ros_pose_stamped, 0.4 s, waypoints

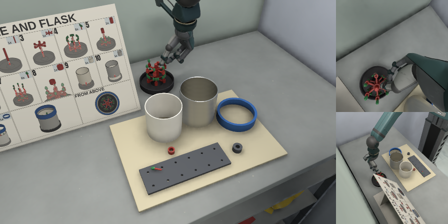R 740 96 69, 2 61 -80, 12 -79 -60, 4, tips 22 21 125, 20 39 113, 6 40 64. Base. Camera 131 447 573, 61 -34 -72, -50 -87 -1
pose: {position: {x: 0.7400, y: 0.0956, z: 0.0693}, orientation: {x: -0.946, y: -0.057, z: -0.027, w: 0.319}}
gripper: {position: 0.0035}
thumb: {thumb_x: 0.0218, thumb_y: 0.0212, thumb_z: 0.1255}
index: {index_x: 0.0200, index_y: 0.0390, index_z: 0.1130}
middle: {middle_x: 0.0055, middle_y: 0.0405, middle_z: 0.0642}
base: {forward: 0.0000, left: 0.0000, turn_left: 0.000}

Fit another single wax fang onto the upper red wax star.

pose: {position: {x: 0.7284, y: 0.0995, z: 0.0693}, orientation: {x: -0.940, y: 0.070, z: -0.073, w: 0.325}}
gripper: {position: 0.0016}
thumb: {thumb_x: 0.0218, thumb_y: 0.0231, thumb_z: 0.1255}
index: {index_x: 0.0199, index_y: 0.0389, index_z: 0.1129}
middle: {middle_x: 0.0055, middle_y: 0.0405, middle_z: 0.0643}
base: {forward: 0.0002, left: 0.0000, turn_left: 0.001}
